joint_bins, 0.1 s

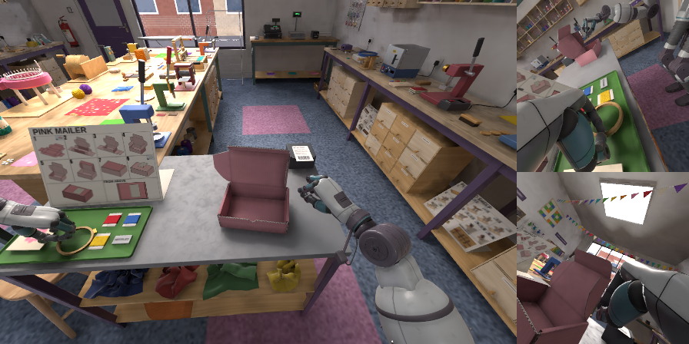R joints 14 23 -1 132 48 -33 -18, 617 -147 139, 68 40 -62, 54 30 78, 0, tips 20 47 154, 25 63 155, 9 54 93. L joints 57 88 -57 85 131 -63 -93, 521 639 19, 0 0 -100, -32 95 0, 0, tips 24 -46 132, 28 -64 135, 9 -54 82. Torso joints 482. Base. Head 0 42. Camera 198 0 602, 74 0 -67, 0 -100 0

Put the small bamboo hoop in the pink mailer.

128 128 128 128 128 128 128 1 128 128 128 128 128 128 128 128 128 128 129 129 129 128 127 129 0 128 128 128 128 128 128 128 128 128 128 128 128 128 128 128
